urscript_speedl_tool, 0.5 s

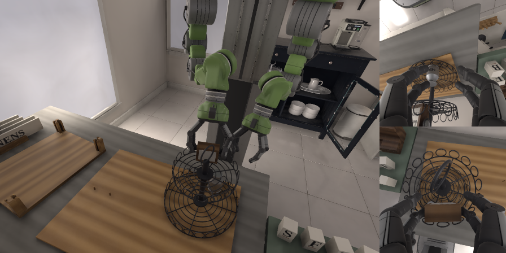R 79 408 445, -7 90 -43, -98 1 18, 82, tips 18 -49 147, 18 49 147, -18 41 148, -18 -41 147. L 224 477 507, -25 91 -34, 76 -3 -65, 54, tips 19 35 147, 18 -35 147, -18 -35 147, -18 35 147. Base. Camera 614, 3 59 81, 100 -6 0

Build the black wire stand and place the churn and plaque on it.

speedl(in_tool([0.000, 0.000, 0.000, 0.00, 0.00, 0.00]), a=5) # right
rq_move(82) # right
set_thumb([0.000, -0.002, 0.000]) # right
set_index([0.000, 0.002, 0.000]) # right
set_middle([0.000, 0.018, -0.002]) # right
set_ring([0.000, -0.019, 0.000]) # right
speedl(in_tool([0.000, 0.000, 0.000, 0.00, 0.00, 0.00]), a=5) # left
rq_move(144) # left
set_thumb([0.000, 0.000, 0.000]) # left
set_index([0.000, 0.000, 0.000]) # left
set_middle([0.000, 0.000, 0.000]) # left
set_ring([0.000, 0.000, 0.000]) # left
set_base([0.000, 0.000, 0.000])
